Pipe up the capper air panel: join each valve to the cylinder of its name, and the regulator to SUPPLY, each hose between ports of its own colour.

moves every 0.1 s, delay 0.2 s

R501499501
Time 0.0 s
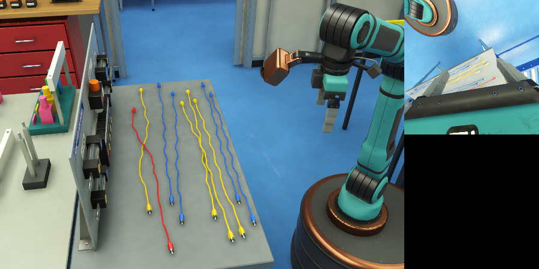C538 R574642446500600500489500401110

hold
R500498500
R494499498500498501500
R486500495500496502493
R477504492500491504500
R469508490500487507495
R465512489499483509500
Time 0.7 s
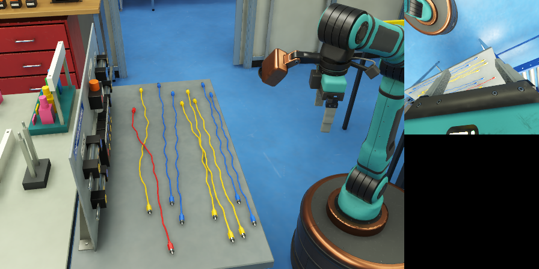C538 R572642445499600500491500400103

R464515489499481510494
R465518490499480510500
R465520490498479511495
R466521491497479511500
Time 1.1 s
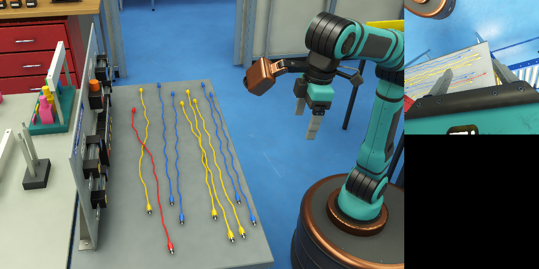C538 R560646441490600499510500400092

R466521492496479511494
R466522493496479510500
R466523493495479510495
R467524493494479509500
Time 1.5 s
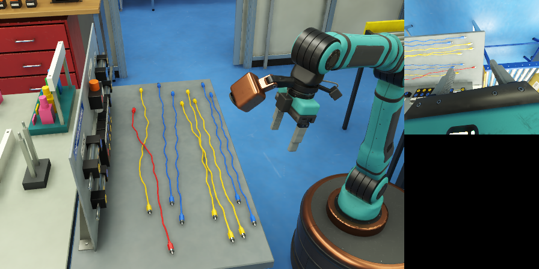C538 R547653437479597492535500406081

R467524493493479509495
R467524493493479509500
R467525493493479509494
R468526493492479508500
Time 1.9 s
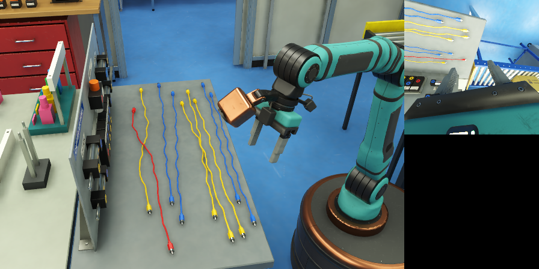C538 R534662434472594480558500419071

R468526494491479507495
R468526494491479506500
R468526494491479506494
R468527494491480506500
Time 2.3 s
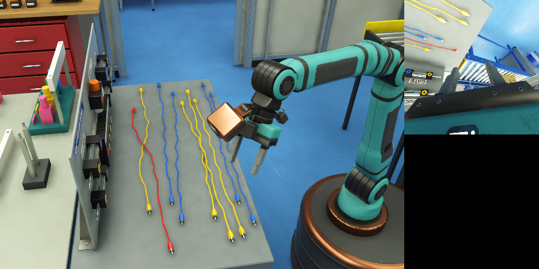C538 R522672431471589464577500437060

R468527494490480505495
R468527494490479504500
R468528494490479504494
R469528494490479503500
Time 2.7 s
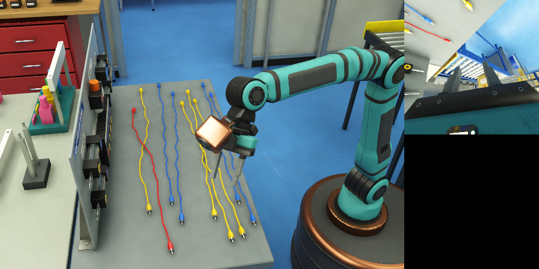C538 R511682428476582448591500458049

R470529494489479502495
R469529495489479501500
R470530494489479501494
R470530494489479500500
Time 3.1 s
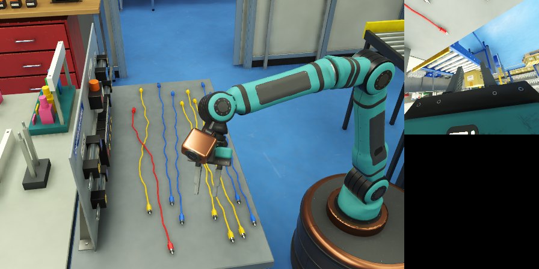C538 R499692426489574434599500483038

R471531494490479500497
R470535494491481499500
R470539494492483498500
R474538495493487498500
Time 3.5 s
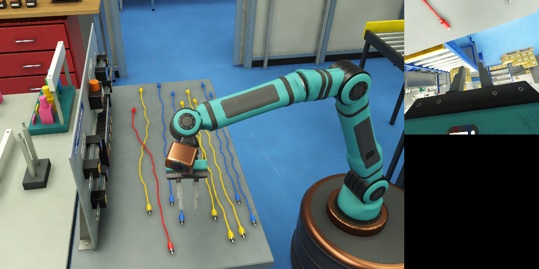C538 R488704424507565424600500509029

R479534496496492499500
R488523498498496500500
R495512499
hold
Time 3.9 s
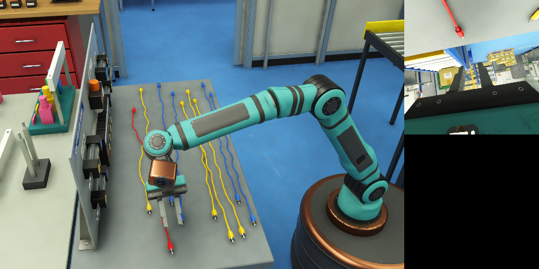C538 R478718421522558421596500526029

R500500500
hold
hold
R501498501
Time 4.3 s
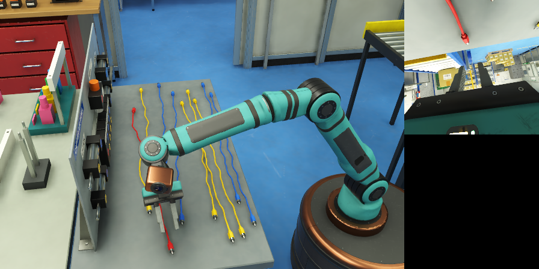C538 R476721421523558421596500528029

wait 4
R502497501
R502497502
R502497502
hold
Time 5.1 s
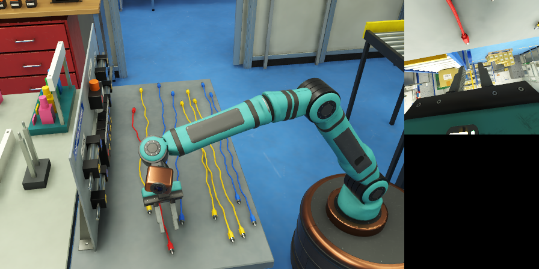C538 R476721421523558421596500528029

hold
R501501500
R501506500499500500497
R501517499
R501526500
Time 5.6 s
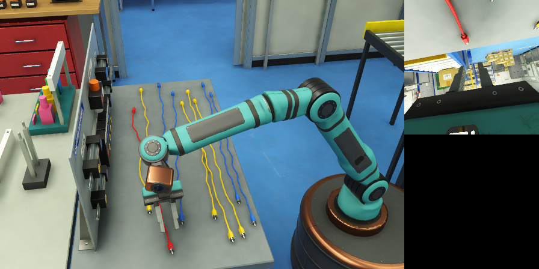C538 R476722421523558421596500528029

R500531500
R501531501
R501526501
R501520501
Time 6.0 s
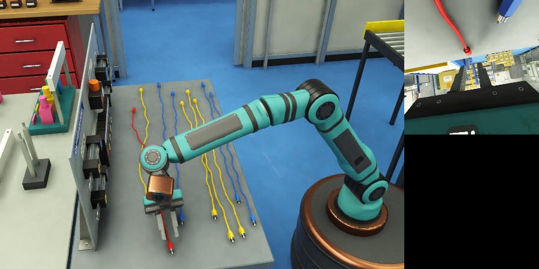C538 R476731421523557421596500528026

R501511501
R501505500
hold
hold
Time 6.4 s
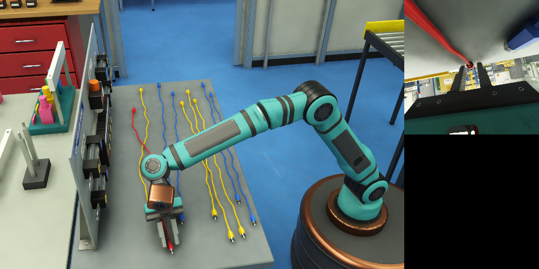C538 R476738421523557421596500528026

R501498501500500500474
hold
hold
hold
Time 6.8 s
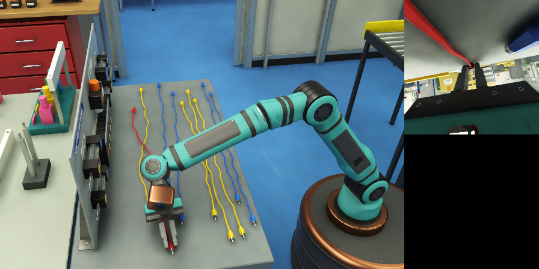C538 R476739421523557421596500528015

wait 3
R501497502
R500493505
R498490511
R495488522
R491488533
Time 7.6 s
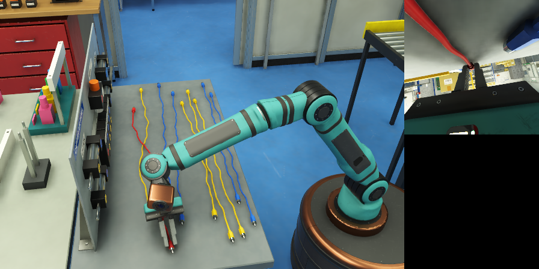C538 R476738422523557421596500528014

R488489544500501500500
R487491549
R488490549501504500500
R489487544501508500500
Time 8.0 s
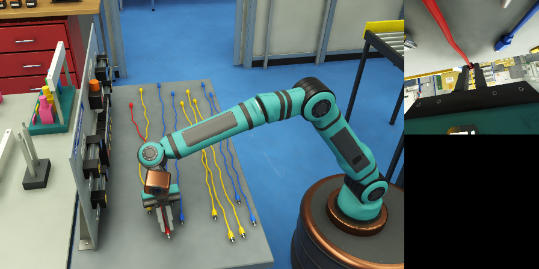C538 R472734433522557421596500527014

R492481535500514500500
R494477529500518500500
R495476524500521500500
R495476524500522501500
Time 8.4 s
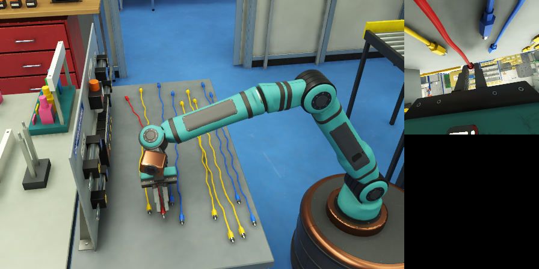C538 R468730448513557419599499516014

R495477524500523501500
R495478525500523501500
R494479525501523500500
R493480526501523500500
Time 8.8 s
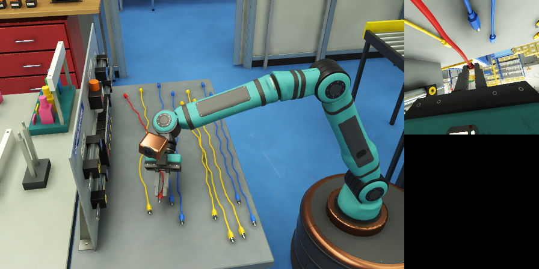C538 R466722456491557418599499489014

R492482527501523501500
R493483528500523501500
R492483528500523501500
R492484527500523500500
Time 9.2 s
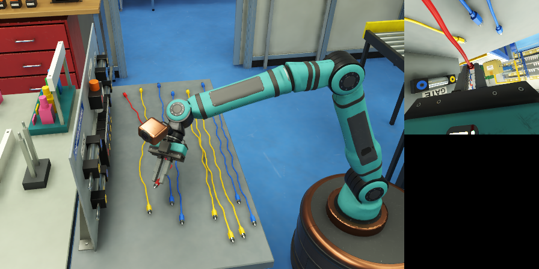C538 R463716465469557424592500462014

R491485527500523500500
R491485527500523500500
R490486528501523501500
R489486527501523501500
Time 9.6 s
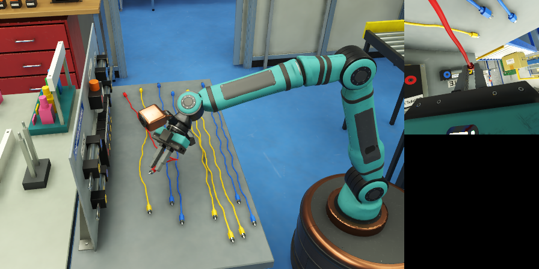C538 R460711475449557435578499438014

R488488527501523501500
R486489526500523500500
R485490526500523500500
R483490525501523500500
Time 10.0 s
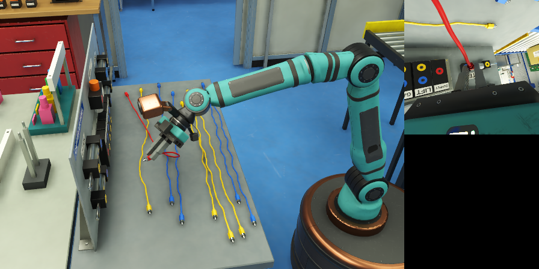C538 R455706485433557452558500418014

R480492525501522500500
R477494523501522501500
R471497521500519501500
R467500517500515501500
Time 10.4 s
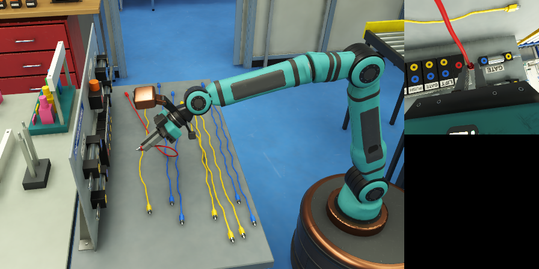C538 R449704493423558472533499406014

R469503512500509500500
R475503507501505500500
R486501504
R494499502
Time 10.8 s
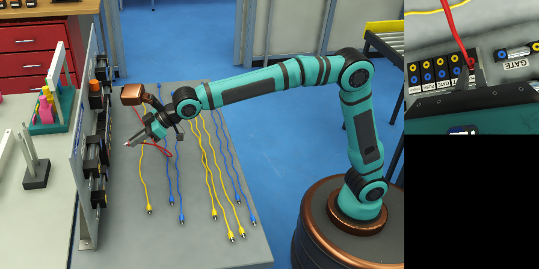C538 R438705499420558486517499401014

R499499501
hold
hold
hold
hold
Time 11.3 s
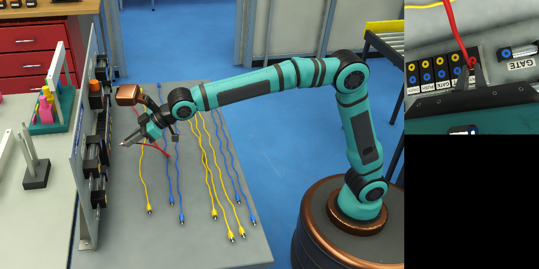C538 R435705499419557487516500401014

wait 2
R499501501
R496504500
R490511499
R485515498
R483514498
R484510498
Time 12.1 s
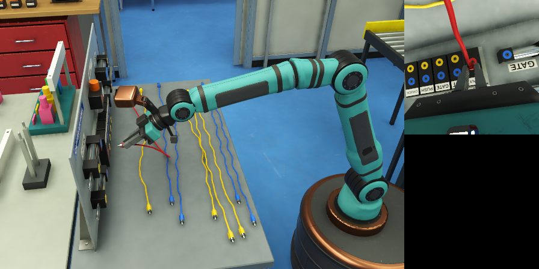C538 R433707499419558487516500401014

R487503498499500501500
R490500499
R490499499
R490498499500500501500
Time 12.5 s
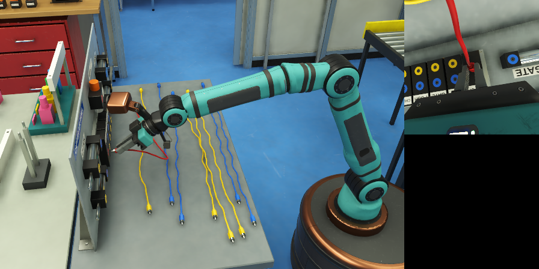C538 R427711498419557487516500401014

R489499499500500502500
R487499499
R487499499
R487499498499500504500
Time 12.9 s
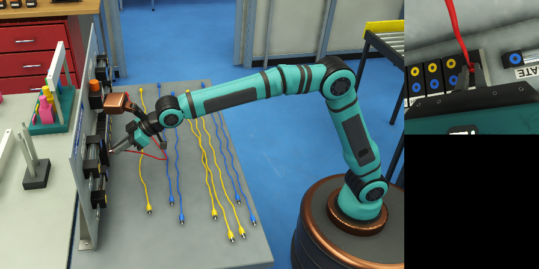C538 R425712497420558487516500401014

hold
hold
hold
R490499499
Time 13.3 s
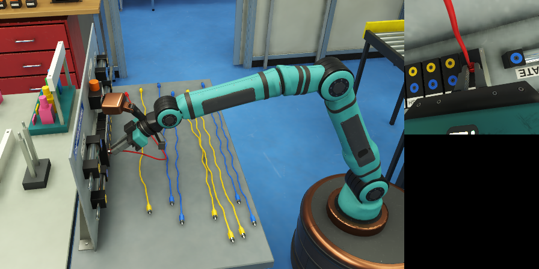C538 R423712497419557487516500401014

R489499499
hold
R490499499500500503500
R496499500500500502500
R503498501500500501500
R504498501
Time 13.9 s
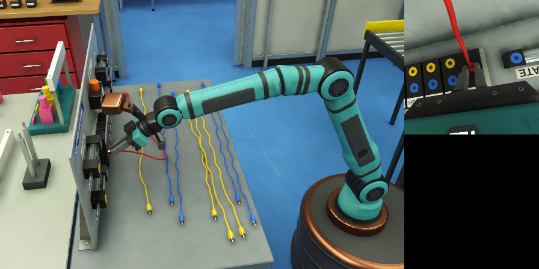C538 R423712497419558487516500401014

hold
hold
R503498501500500500516
hold
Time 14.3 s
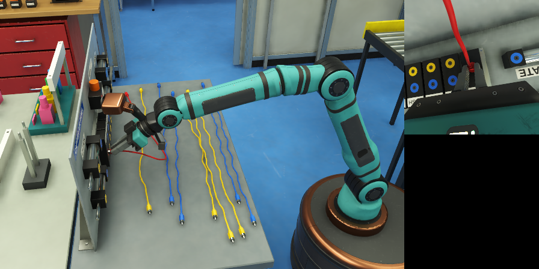C538 R423712497419557487516500401014

R503498501
hold
hold
hold
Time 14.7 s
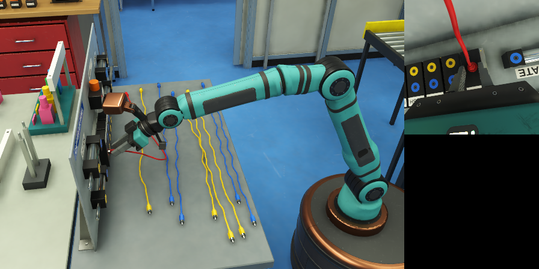C538 R424711497419557487516500401030

R502498501
R504497501
R509494502
R515491504
R523485509500501500500
R530480517500503500500
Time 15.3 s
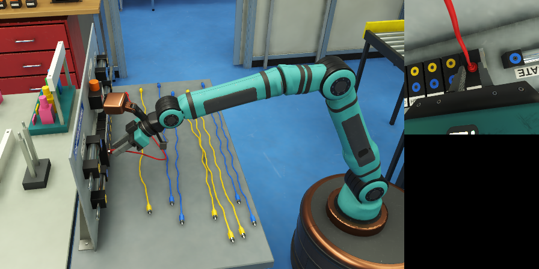C538 R425711497419557487516500401030

R532478529500508500500
R529479542500513500500
R521484553500518500500
R514488561500521500500
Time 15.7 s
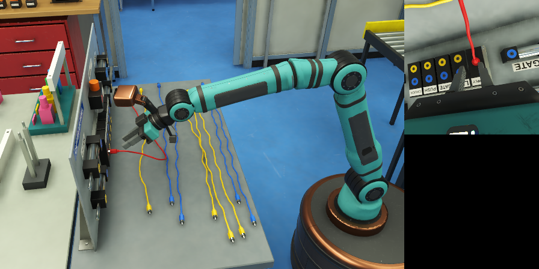C538 R434706502419557490512500401030

R508492564500522500500
R504494567500523500500
R501497568501523500500
R499498568501523500500
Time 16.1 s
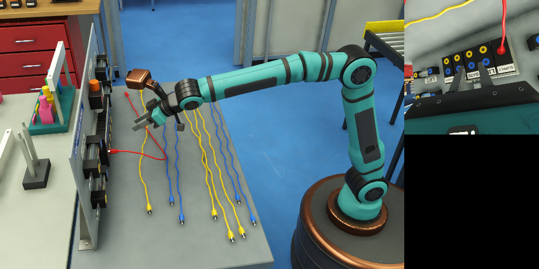C538 R440701522418557509489499401030

R497500568501523500500
R495501567501523500500
R494503568501523500500
R494503567501523500500
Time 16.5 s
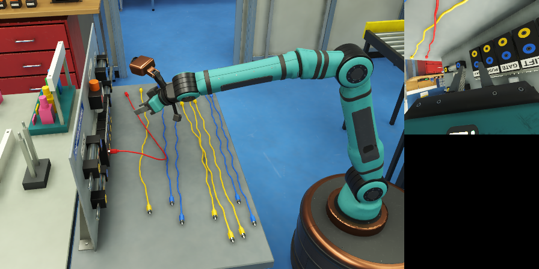C538 R440701546424557530463499407030

R494504568500523500500
R493504567500524500500
R492505568501524500500
R492507567501523500500
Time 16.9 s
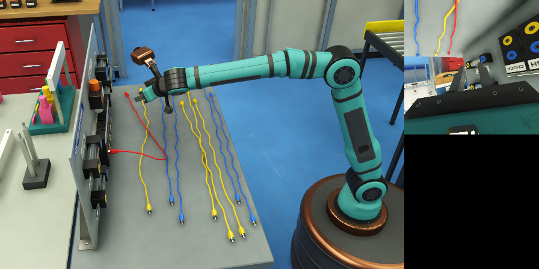C538 R437702569435557550439499421030

R492508567501523500500
R492508566501523500500
R491510566501523500500
R490512565500522500500
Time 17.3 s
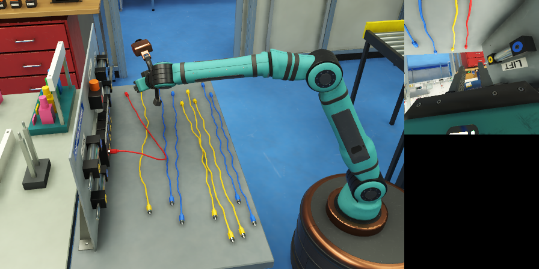C538 R434705593451557566419499441030

R490513565500522500500
R491515563500521500500
R492519559501517499500
R493523554501513499500
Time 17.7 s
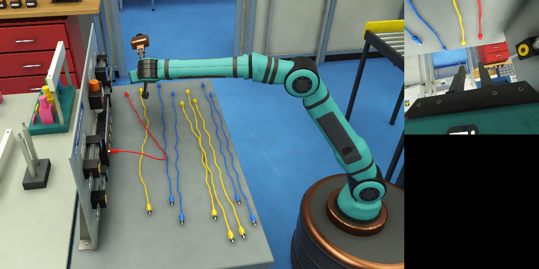C538 R431709616471558576406499465030

R495523542501508500500
R497521530
R499513516
R500507507
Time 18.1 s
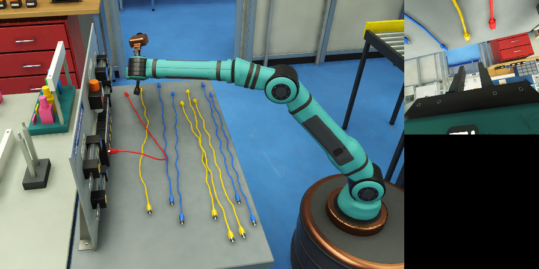C538 R428717636486558580402500482030

hold
hold
hold
R501499500
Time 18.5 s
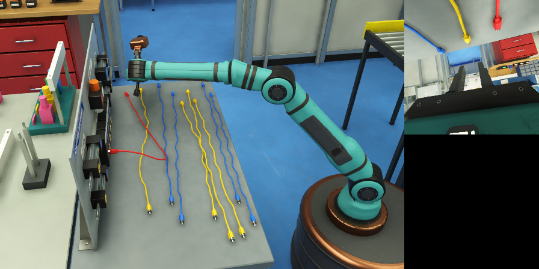C538 R427721640486557581401500483030

hold
hold
R501498499
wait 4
R501498498
hold
hold
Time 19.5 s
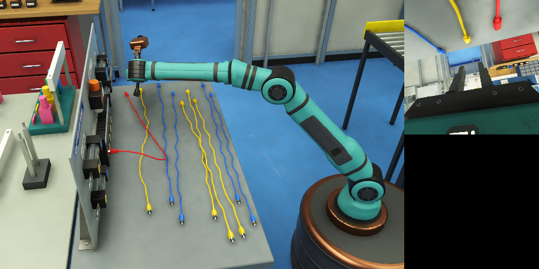C538 R427721640486557581401500483030

hold
hold
R500501499500501500497
R500506500
R500517501
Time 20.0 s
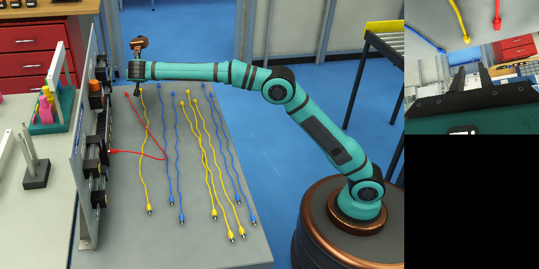C538 R427721640486557581401500483030

R501527503500502500500
R501532503
R500532502
R500526501
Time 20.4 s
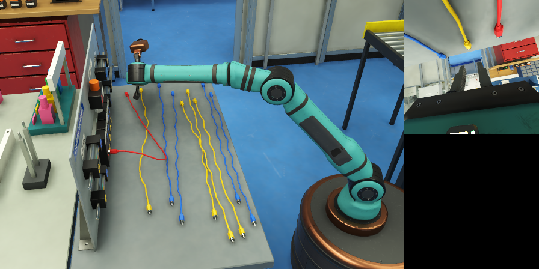C538 R427726640487557581401500485027

R501519500
R501512499
R501505499
R501501499
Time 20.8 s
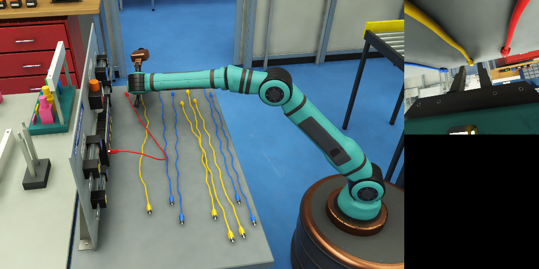C538 R427737641488557581401500486027

hold
R501499500500500500473
hold
hold
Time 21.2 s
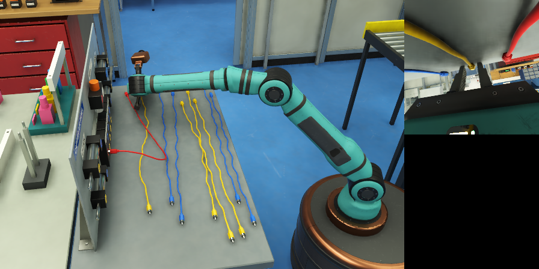C538 R427739641488557581401500486027

R501498499
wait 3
R501496499
R501490499
R501484499500498500500
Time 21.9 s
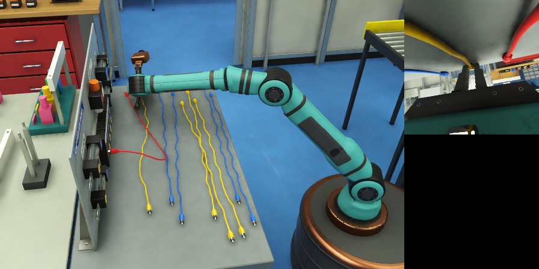C538 R427739641488557581401500486014

R501477499500494500500
R502473499500490500500
R502472497500485500500
R502473495500481501500
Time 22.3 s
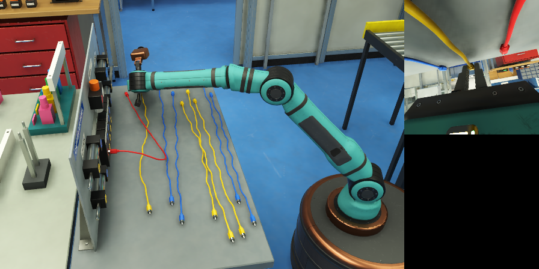C538 R427733641485557581402500482014

R502474492500479501500
R503475491500478501500
R503477489500477500500
R503479487500477500500
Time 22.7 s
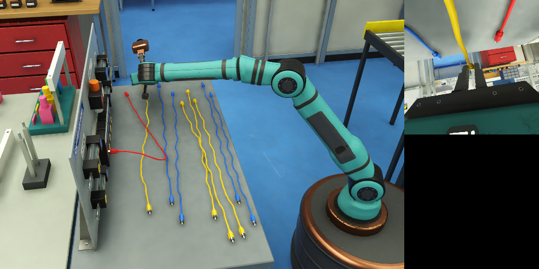C538 R427724639467557575408500460014

R503480485500477500500
R503481483500477501500
R502482482499477501500
R502483482499478500500
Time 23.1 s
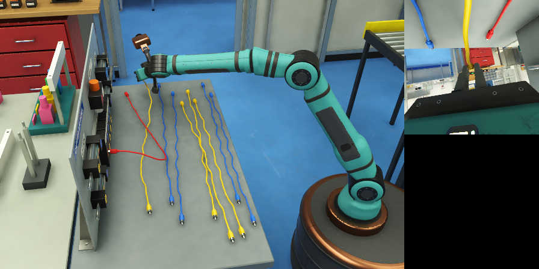C538 R428717635448557564423501436014

R502484481499478500500
R501484481500477500500
R501485480500477501500
R500487479500477501500
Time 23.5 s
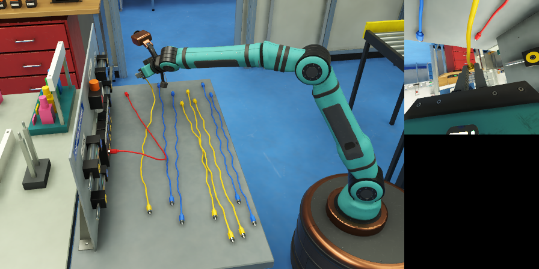C538 R428712629433558547443500418014

R500487479499478500500
R499488479499477500500
R497489478499477500500
R496490478500477501500
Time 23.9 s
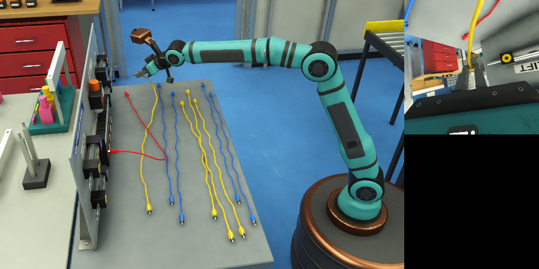C538 R428708622423558527467500405014

R494491478500477500500
R491492478500477500500
R486495478500479500500
R482498479499482501500
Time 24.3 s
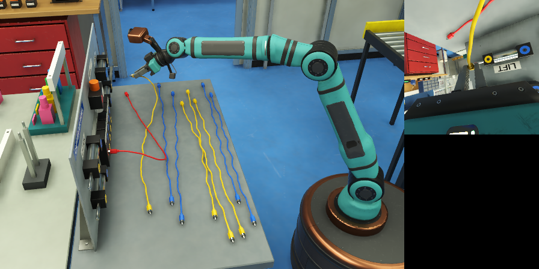C538 R426705614418557505495500400014

R481501482499488500500
R483501486500493500500
R488500491500497500500
R494499495
